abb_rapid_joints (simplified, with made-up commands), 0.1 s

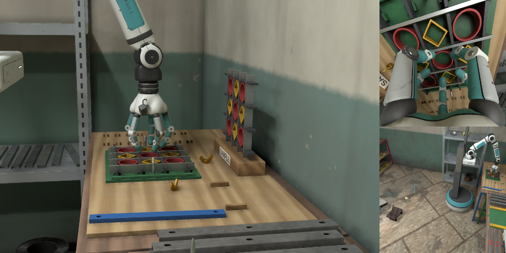R joints -10 41 114 -1 24 -102, 520 78 74, 0 -1 -100, -37 93 -1, 61, tips 0 -38 146, 36 -12 147, 22 31 146, -22 31 146, -36 -12 146. Torso joints 791. Base. Camera 396 -1246 414, 18 96 -21, 98 -18 1
MoveAbsJ [-9.7,41.1,114.3,-0.6,24.4,-101.6], v10, fine, tool0;
g_MoveTo 60.6;
Set_thumb [0.0,-38.3,146.3];
Set_index [36.1,-11.9,146.5];
Set_middle [22.1,31.2,145.9];
Set_ring [-22.5,31.1,145.9];
Set_little [-36.0,-12.0,146.0];
Set_torso [790.8];
Set_base [0.0,0.0,0.0];

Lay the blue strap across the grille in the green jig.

g_MoveTo 69.2;
Set_thumb [0.0,-46.3,149.3];
Set_index [47.1,-14.9,149.5];
Set_middle [27.1,37.2,148.9];
Set_ring [-26.6,37.2,148.9];
Set_little [-48.0,-16.0,150.0];
